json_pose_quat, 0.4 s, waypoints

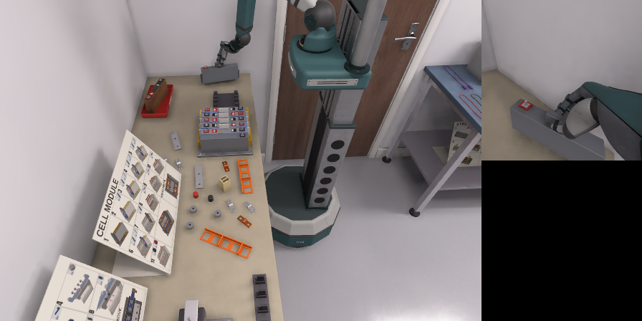R 468 -371 109, 43 11 -90, 24 -97 0, 11, tips 15 34 124, 22 57 125, 4 64 126. Base. Camera 350 1109 936, 0 -67 -74, -100 0 -1
{"arm": {"position": [0.468, -0.371, 0.109], "rotation": [0.027, -0.967, -0.120, -0.224], "gripper": 0.011, "thumb": [0.015, 0.034, 0.124], "index": [0.022, 0.057, 0.125], "middle": [0.004, 0.064, 0.126]}, "base": [0.000, 0.000, 0.000]}

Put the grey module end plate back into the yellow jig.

{"arm": {"position": [0.467, -0.371, 0.152], "rotation": [0.027, -0.967, -0.119, -0.223], "gripper": 0.000, "thumb": [0.018, 0.059, 0.113], "index": [0.020, 0.042, 0.118], "middle": [0.004, 0.053, 0.121]}}
